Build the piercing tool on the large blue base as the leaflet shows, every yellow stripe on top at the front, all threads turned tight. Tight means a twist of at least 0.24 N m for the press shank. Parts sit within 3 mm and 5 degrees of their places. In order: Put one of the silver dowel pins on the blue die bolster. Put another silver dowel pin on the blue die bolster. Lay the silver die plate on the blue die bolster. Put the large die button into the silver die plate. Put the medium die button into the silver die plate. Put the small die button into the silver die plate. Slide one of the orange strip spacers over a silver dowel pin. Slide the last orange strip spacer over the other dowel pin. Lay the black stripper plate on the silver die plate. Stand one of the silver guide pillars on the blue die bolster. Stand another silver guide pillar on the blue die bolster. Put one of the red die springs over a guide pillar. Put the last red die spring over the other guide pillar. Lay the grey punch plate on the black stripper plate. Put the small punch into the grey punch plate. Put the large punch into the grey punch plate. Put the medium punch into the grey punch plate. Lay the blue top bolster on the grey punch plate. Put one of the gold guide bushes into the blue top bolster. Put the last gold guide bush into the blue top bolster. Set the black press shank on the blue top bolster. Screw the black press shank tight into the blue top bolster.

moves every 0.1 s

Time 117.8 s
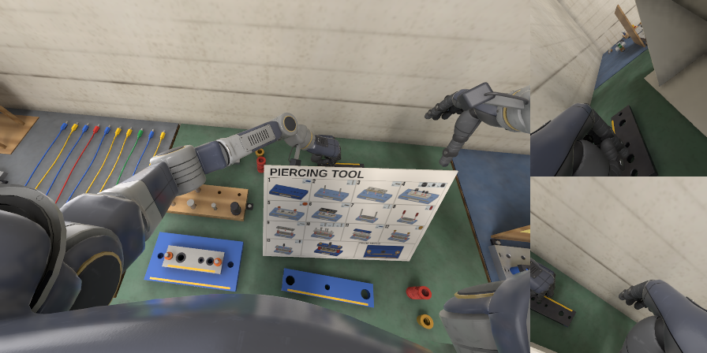C562 R588591321500600500515500599096t515488623i521606624m504606625r487607622l472604602e618591246 L554664348529596498404529506000t521456581i518452625m506456574r490459566l478461560e454604309 E508562

hold
hold
hold
L499498499
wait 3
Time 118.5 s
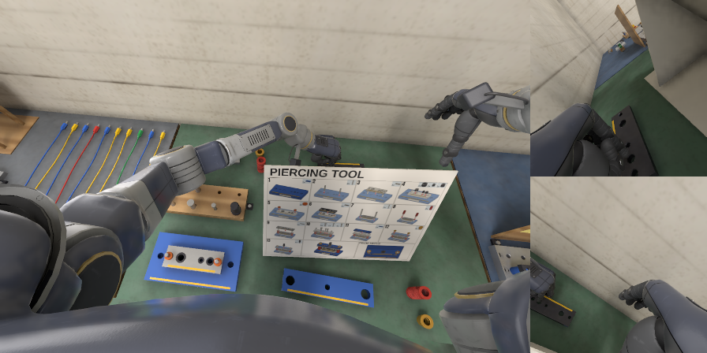C562 R588591321500600500515500599096t515488623i521606624m504606625r487607622l472604602e618591246 L554664348529596498404529506000t521456581i518452625m506456574r490459566l478461560e454604309 E508562

L500503500
L501507501
L501508500
L499507500
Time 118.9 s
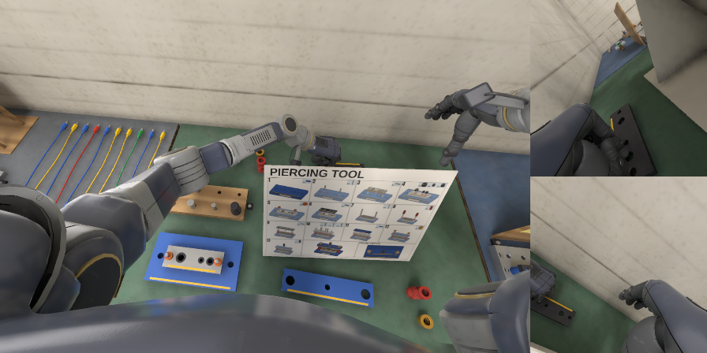C562 R588591321500600500515500599096t515488623i521606624m504606625r487607622l472604602e618591246 L555666348529596498404529506000t521456581i518452625m506456574r490459566l478461560e456605309 E508562

L499506499
L499504499
Li499499500
L498504499
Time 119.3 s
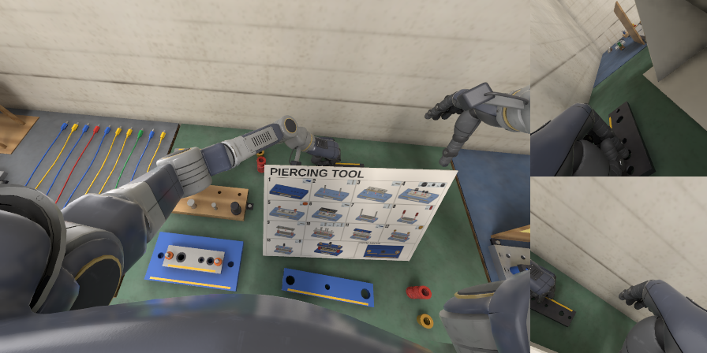C562 R589591321500600500515500599096t515488623i521606624m504606625r487607622l472604602e618591247 L555668349529596498405529506000t521456581i518453624m506456574r490459566l478461560e457605309 E508562

hold
Li499498501
hold
L496503499
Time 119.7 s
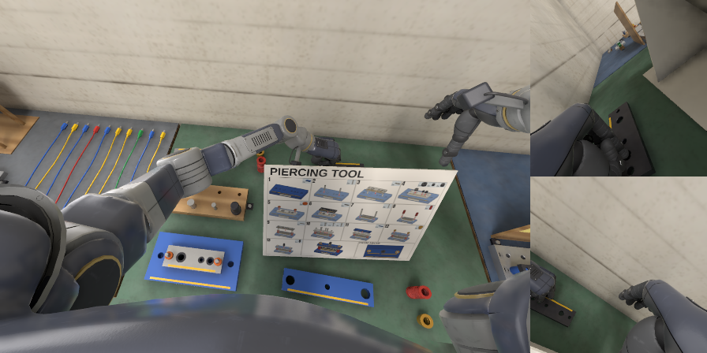C562 R589591321500600500515500599096t515488623i521606624m504606625r487607622l472604602e618591247 L555668349529596498405529506000t521456580i517453624m506456574r490459566l478461560e457605309 E508562

L494504499
L491504499
L488503499
L484503500500499501500i500501500
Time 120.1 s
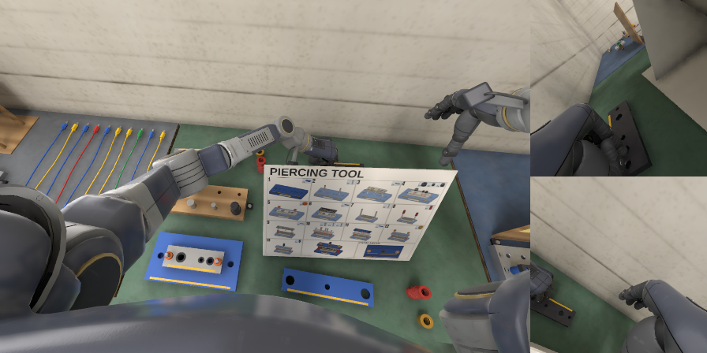C562 R588591321500600500515500599096t515488623i521606624m504606625r487607622l472604602e618591247 L552668348529596498405529506000t521456580i516448626m506456574r490459566l478461560e454606308 E508562

L481502499500499502500e484501500
L478502499500498503500e482500501
L478503499500498503500i501506499
L478503499500498504500i501507498
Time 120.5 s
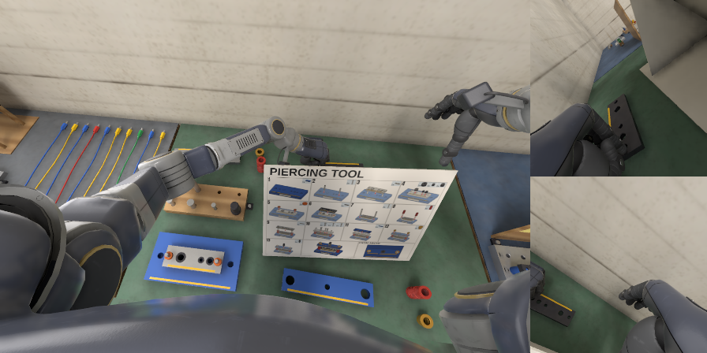C562 R588591321500600500515500599096t515488623i521606624m504606625r487607622l472604602e618591247 L545668349527596499404527503000t521456580i516446626m506456574r490459566l478461560e447607308 E508562

L478503499500498505500i501507498
L478503499500498505500
L478503499500497505500i502513497
L477504498500497505500i502513496
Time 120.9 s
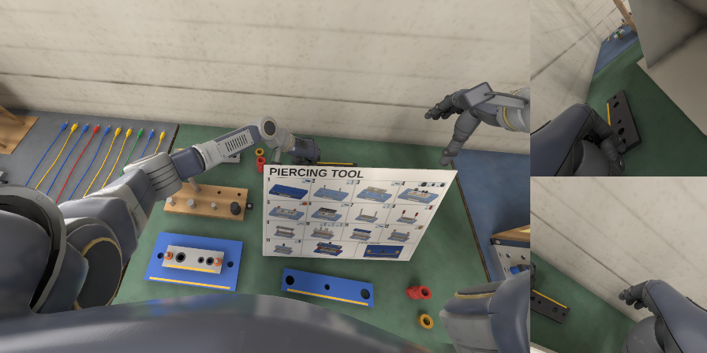C562 R588591321500600500515500599096t515488623i521606624m504606625r487607622l472604602e618591247 L537667349522598500402522500000t521456580i516446626m506456574r490459566l478461560e439607307 E508562

L477504498500498505500i502512496e485497499
L480500499500498504500i500502499
L481499499500498504500i499496501
L481499498499498504500i499495502
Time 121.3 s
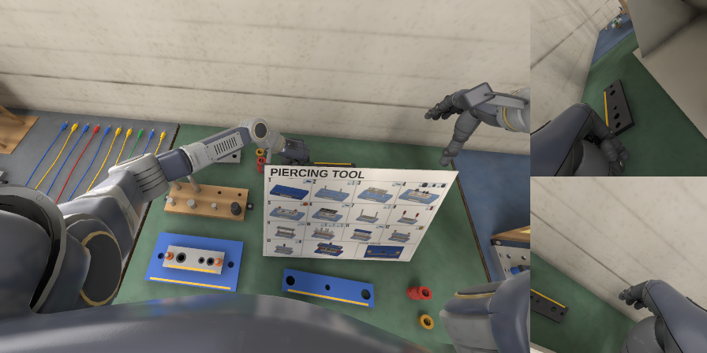C562 R589591321500600500515500599096t515488623i521606624m504606625r487607622l472604602e618591246 L528669348515599501401515497000t521457580i518456623m506456574r490459566l478461560e433606305 E508562

L481499499499497504500
L481499502500497504500i500498501
L482499503500498504500
L485499506500498503500
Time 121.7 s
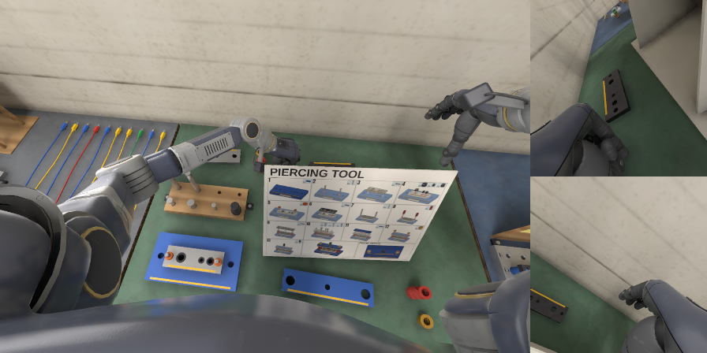C562 R589591321500600500515500599096t515488623i521606624m504606625r487607622l472604602e618591246 L520669349509600501401509493000t521456580i517452624m506456574r490459566l478461560e428606304 E508562

L489499509500499502500e499494506
L493500513500499502500e504492510
L498500516500499502500
L502499517500499501500
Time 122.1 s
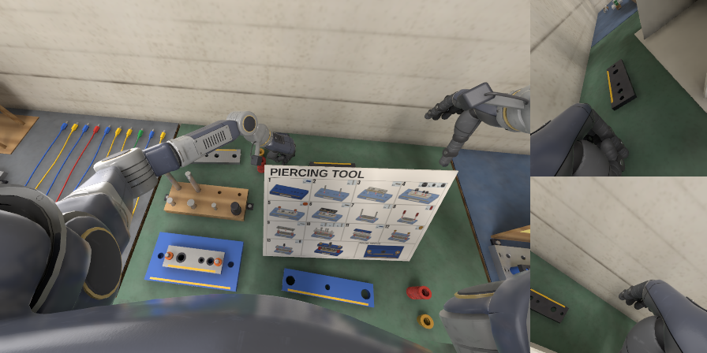C562 R589591321500600500515500599096t515488623i521606624m504606625r487607622l472604602e618591246 L517669355506600501401506491000t521456580i518453624m506456574r490459566l478461560e429603307 E508562

L504499517
L506499516
L506499516
L506499516
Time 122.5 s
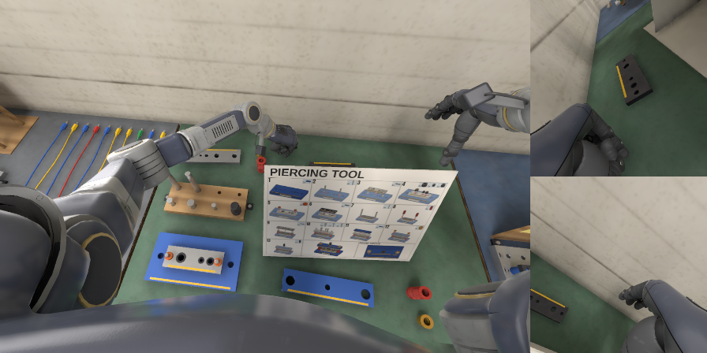C562 R589591321500600500515500599096t515488623i521606624m504606625r487607622l472604602e618591246 L519669363506600501401506490000t521456580i518453624m506456574r490459566l478461560e436601311 E508562

L505499515
L504499513
L503500510
L502499506
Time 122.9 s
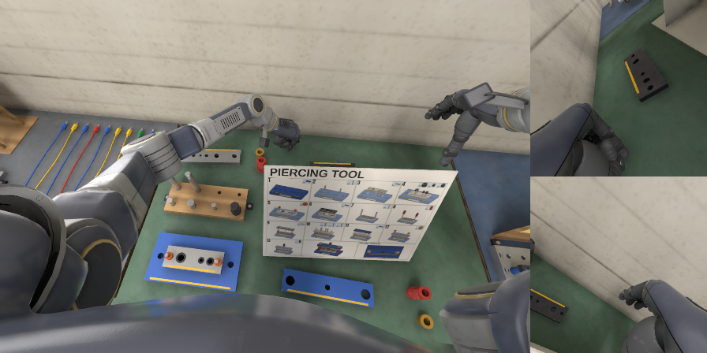C562 R589591321500600500515500599096t515488623i521606624m504606625r487607622l472604602e618591246 L522669369506600501401506490000t521456580i518453624m506456574r490459566l478461560e443599314 E508562

L501499503
hold
hold
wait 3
L498500498
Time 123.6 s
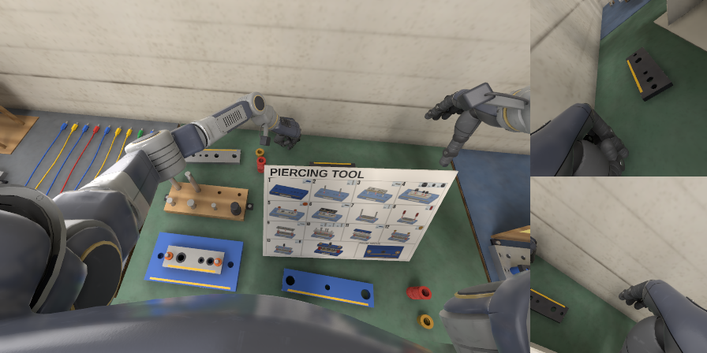C562 R589591321500600500515500599096t515488623i521606624m504606625r487607622l472604602e618591246 L522669370506600501401506490000t521456580i518453624m506456574r490459566l478461560e444598314 E508562

hold
hold
hold
L499495499
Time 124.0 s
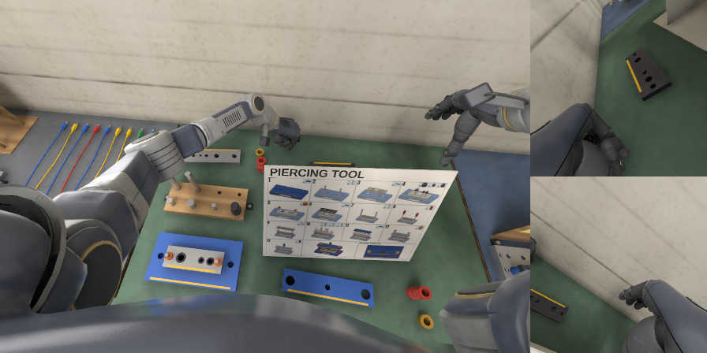C562 R589591321500600500515500599096t515488623i521606624m504606625r487607622l472604602e618591246 L522669370506600501401506490000t521456580i518453624m506456574r490459566l478461560e444599314 E508562

L500491499
L503487497500500499500
L508484494499500497500
L517487490499499494500e499500500
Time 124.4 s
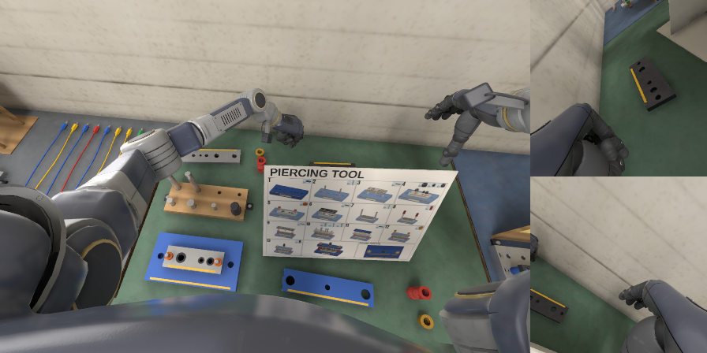C562 R589591321500600500515500599096t515488623i521606624m504606625r487607622l472604602e618591246 L525663368509600500401509490000t521456580i518453624m506456574r490459566l478461560e442598314 E508562

L525492486500499491500
L529496482499500488500
L532498481499500485500
L532500482499499485500
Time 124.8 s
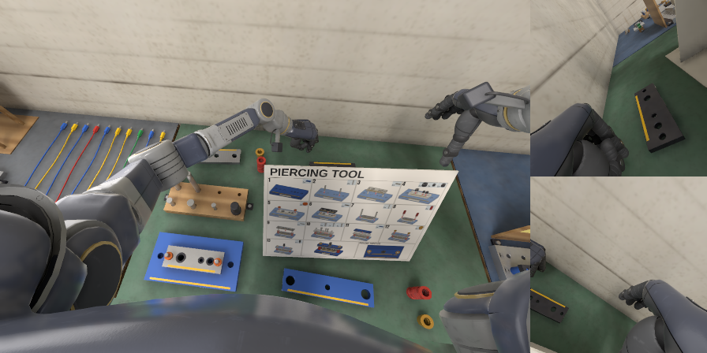C562 R589591321500600500515500599096t515488623i521606624m504606625r487607622l472604602e618591246 L540662361528596499404527489000t521456580i518453624m506456574r490459566l478461560e444603311 E508562

L532501482499499485500
L533501481500499484500
L532500481500499484500e519514485
L529501483500499486500e519510487
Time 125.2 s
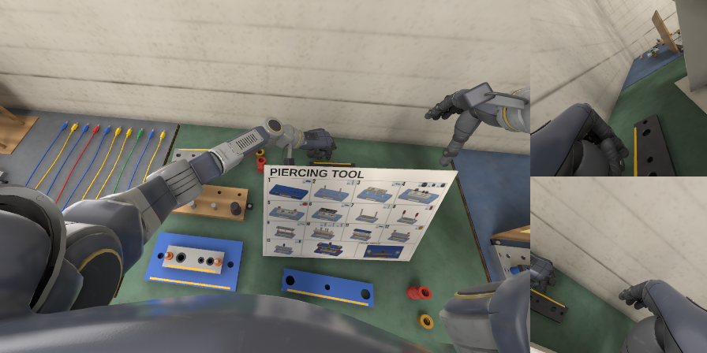C562 R589592321500600500515500599096t515488623i521606624m504606625r487607622l472604602e618591246 L555662353549587498413548487000t521456580i518453624m506456574r490459566l478461560e451610304 E508562

L526501485500500488500
L522502487500500492500
L518502489500499495500
L513504492500499497500
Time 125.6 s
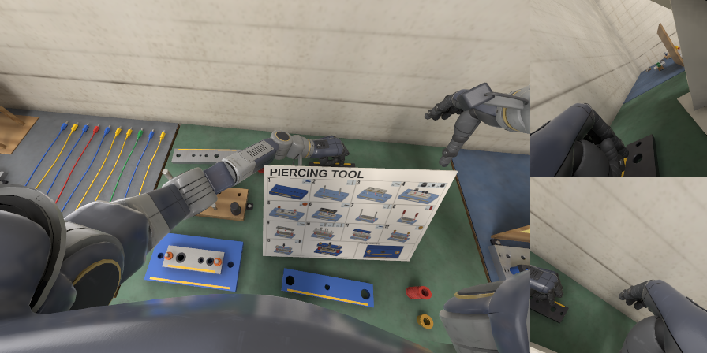C562 R588592321500600500515500599096t515488623i521606624m504606625r487607622l472604602e618591246 L565663348558582498419557487000t521456580i518453624m506456574r490459566l478461560e459613300 E508562

L509506494500500498500
L505506496
L501505497
hold
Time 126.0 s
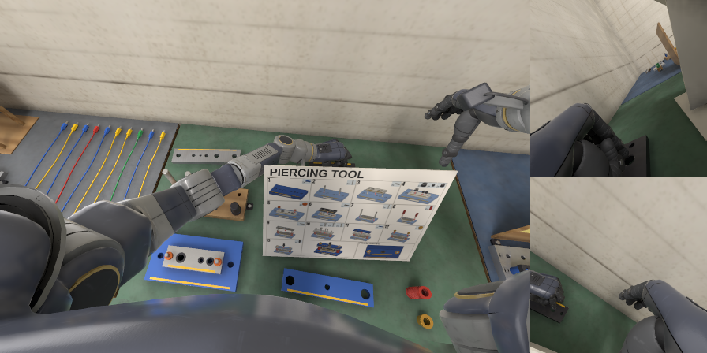C562 R588592321500600500515500599096t515488623i521606624m504606625r487607622l472604602e618591246 L567666347559581498420558487000t521456580i518453624m506456574r490459566l478461560e463613299 E508562

L498500499
hold
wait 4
L499498500
hold
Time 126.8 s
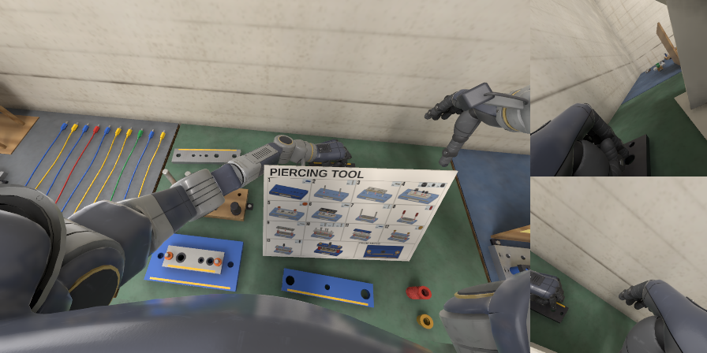C562 R588592321500600500515500599096t515488623i521606624m504606625r487607622l472604602e618591246 L567666347559581498420558487000t521456580i518453624m506456574r490459566l478461560e463613299 E508562

hold
hold
L499502499
L499505499
L499505498
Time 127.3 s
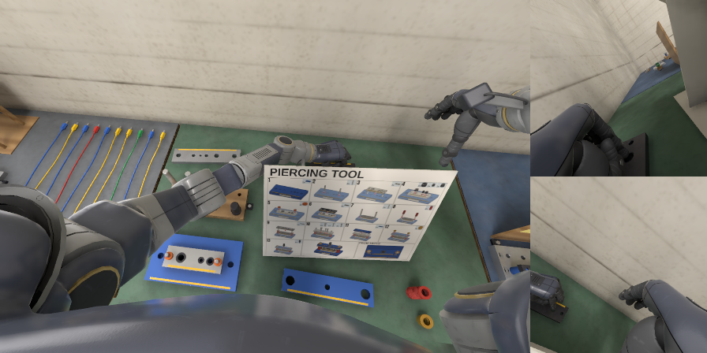C562 R588592321500600500515500599096t515488623i521606624m504606625r487607622l472604602e618591246 L567667347559581498420558487000t521456580i518453624m506456574r490459566l478461560e464613299 E508562

L499504498
L499504499
L499503500
hold
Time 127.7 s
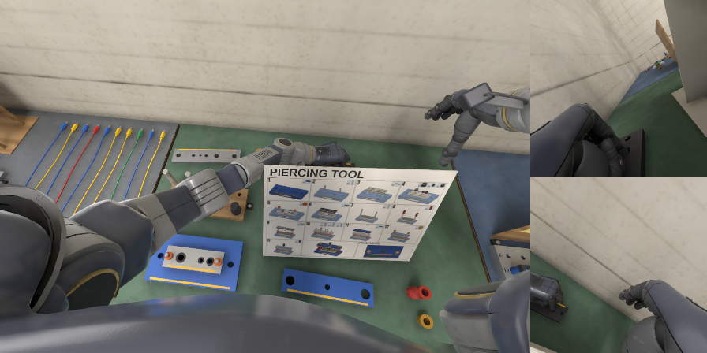C562 R588592321500600500515500599096t515488623i521606624m504606625r487607622l472604602e618591246 L567669347559581498420558487000t521456580i518453624m506456574r490459566l478461560e466612299 E508562

hold
hold
L498499497500501500500
L498499496500502501500
L497499495500503502500
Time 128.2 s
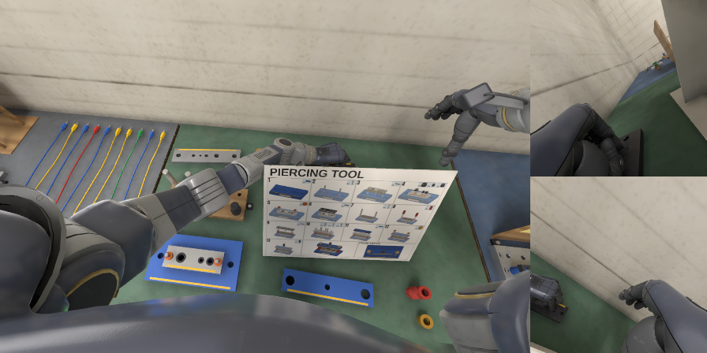C562 R588592321500600500515500599096t515488623i521606624m504606625r487607622l472604602e618591246 L567670347558581497419558488000t521456580i518452625m506456574r490459566l478461560e466612299 E508562

L496499492500505503500
L495499489501506505500
L493499487501507505500
L491499486500508505500i500502499
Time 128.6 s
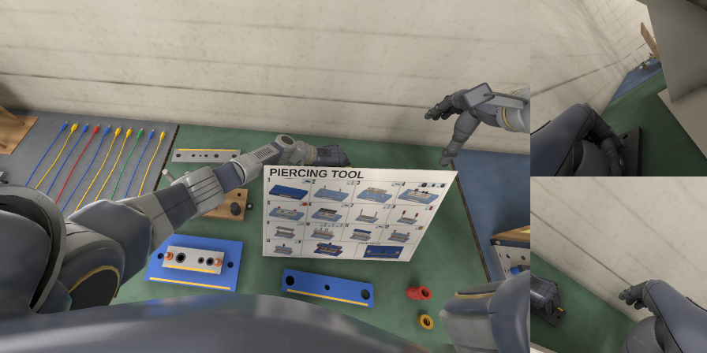C562 R588592321500600500515500599096t515488623i521606624m504606625r487607622l472604602e618591246 L565670343553585493415552496000t521456580i517450625m506456574r490459566l478461560e463612300 E508562

L490499486500508506500i500503499
L489498489501507505500
L487498492501506504500i501506498e489497506
L485499494500505503500i500505499
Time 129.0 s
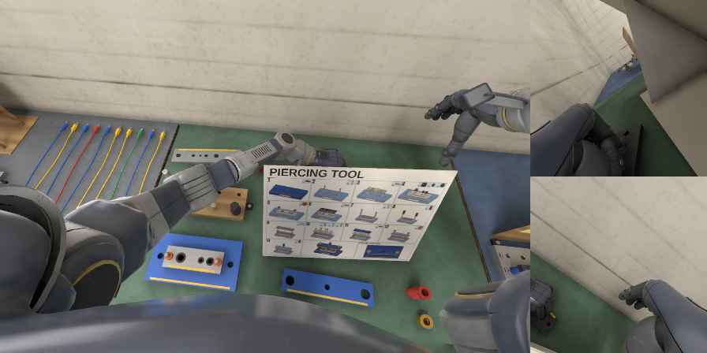C562 R588592321500600500515500599096t515488623i521606624m504606625r487607622l472604602e618591246 L560670338545589489411546505000t521456580i517449626m506456574r490459566l478461560e459611302 E508562

L483499497500504503500i501505498
L483499498501503502500i501506498
L483499499
L483499500501501501500
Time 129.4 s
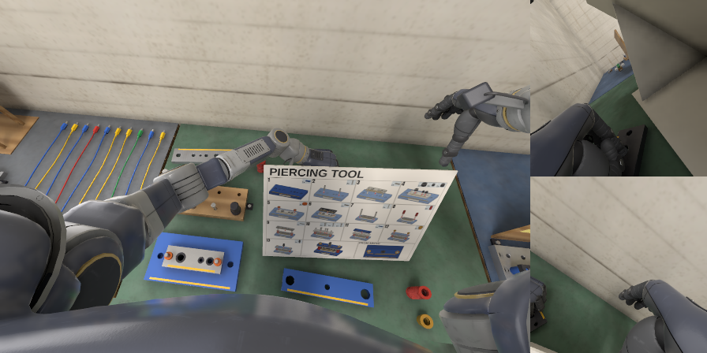C562 R588591321500600500515500599096t515488623i521606624m504606625r487607622l472604602e618591247 L554669337542590488410543509000t521456580i517452624m506456574r490459566l478461560e453612302 E508562

L482499501501501502500
L483499501500501502500
L483499501500501501500
L483499501501501500500
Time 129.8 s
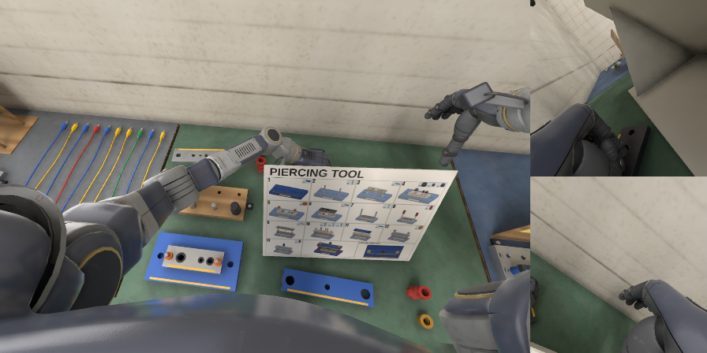C562 R588591321500600500515500599096t515488623i521606624m504606625r487607622l472604602e618591247 L547669338540591488409541511000t521456580i517452624m506456574r490459566l478461560e448613301 E508562

L483499501501501500500
L485499500e490499501
L488499500e492498501
L491499501i500502499e496500500
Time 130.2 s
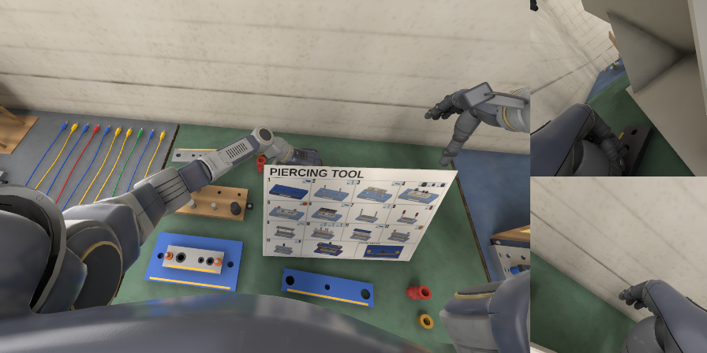C562 R588591321500600500515500599096t515488623i521606624m504606625r487607622l472604602e618591246 L542669338539591488410541513000t521456580i517453624m506456574r490459566l478461560e444613301 E508562

L494499501
L496499500
hold
hold
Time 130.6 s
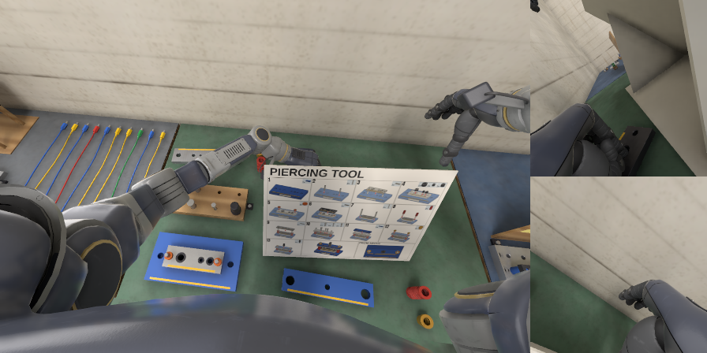C562 R588591321500600500515500599096t515488623i521606624m504606625r487607622l472604602e618591247 L540669338539591488410541513000t521456580i518454624m506456574r490459566l478461560e443613300 E508562

hold
L498499500501500501500
L496499501
L493499501501500502500i499500500
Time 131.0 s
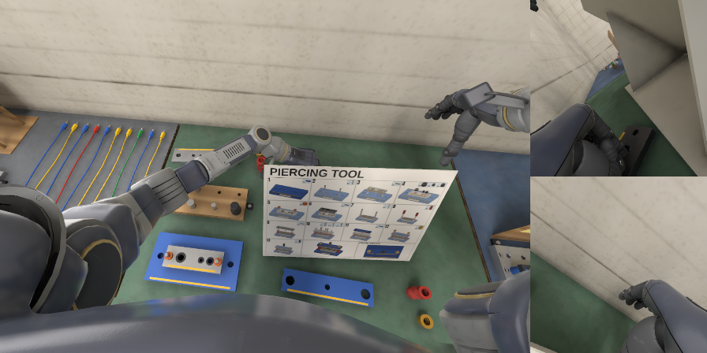C562 R588591321500600500515500599096t515488623i521606624m504606625r487607622l472604602e618591247 L539669338538592489409539513000t521456580i517454624m506456574r490459566l478461560e443613300 E508562

L491499501500500504500
L488499502500500505500i500499500
L486499502501500506500
L485498503501500506500i500501499
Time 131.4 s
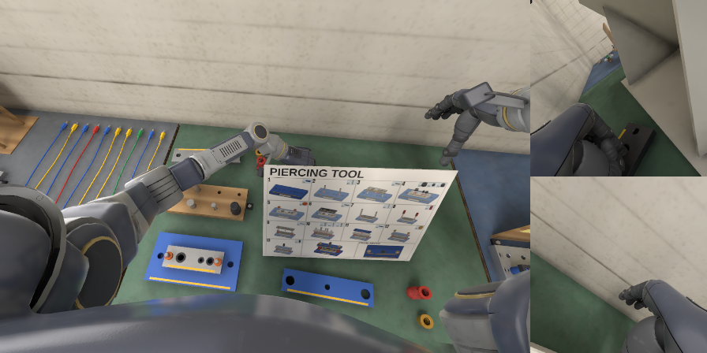C562 R588591321500600500515500599096t515488623i521606624m504606625r487607622l472604602e618591247 L535669339531595490406532513000t521456580i517452624m506456574r490459566l478461560e440612301 E508562

L486498502501500506500i499500500
L488499502501501505500i499499500
L490499501501501504500
L493499501501500503500i500501499
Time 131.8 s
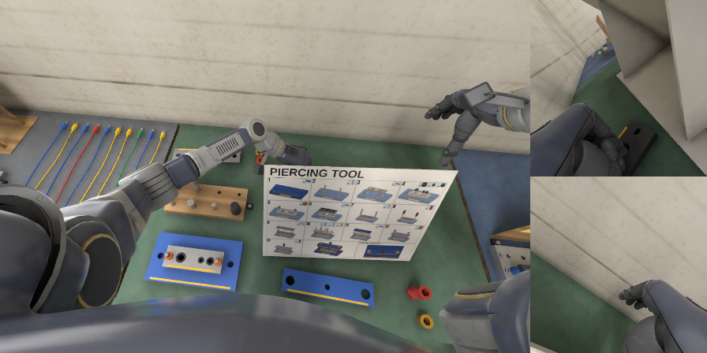C562 R588591321500600500515500599096t515488623i521606624m504606625r487607622l472604602e618591247 L530669340524597491404525515000t521456580i517452625m506456574r490459566l478461560e437611302 E508562

L495499501i499500500
Li499499500
hold
Li500500499
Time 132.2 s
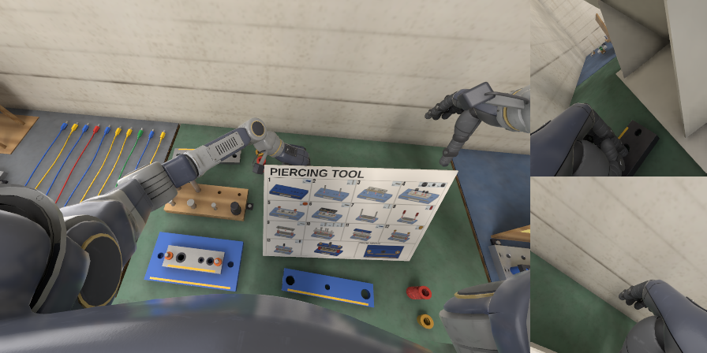C562 R589591321500600500515500599096t515488623i521606624m504606625r487607622l472604602e618591247 L530669341523597491404524515000t521456580i517453624m506456574r490459566l478461560e437610302 E508562

L499499499i499499500
Li499498500
Li499497500
L499496499i499497501
L499492499500499501500i499496501
L499488500501495503500
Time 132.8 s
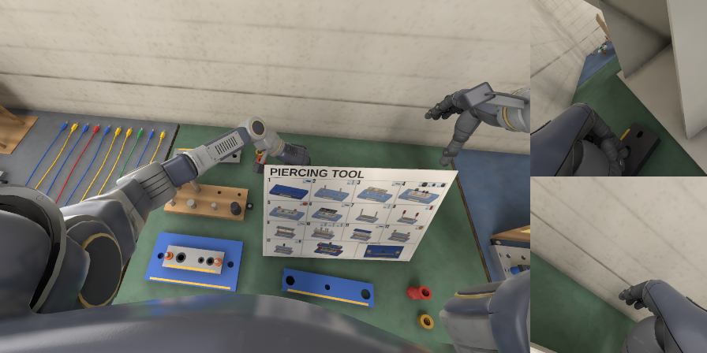C562 R589591321500600500515500599096t515488623i521606624m504606625r487607622l472604602e618591246 L530668341523597491404524514000t521456580i517452625m506456574r490459566l478461560e436610302 E508562

L499487501501490506500i500499500e489493504
L499489505502484509500e489490507
L498493509503479512500
L498496510502479511500i500498501
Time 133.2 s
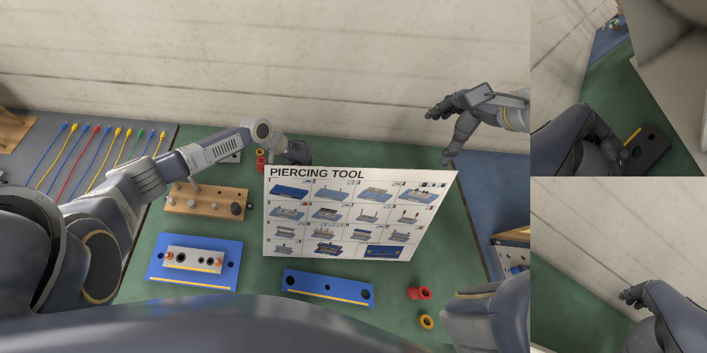C562 R589591321500600500515500599096t515488623i521606624m504606625r487607622l472604602e618591246 L529664344510599498401510492000t521456580i518454624m506456574r490459566l478461560e432607305 E508562

L498497510501482509500i500498501
L498499508500488507500
L497500506499494504500
hold
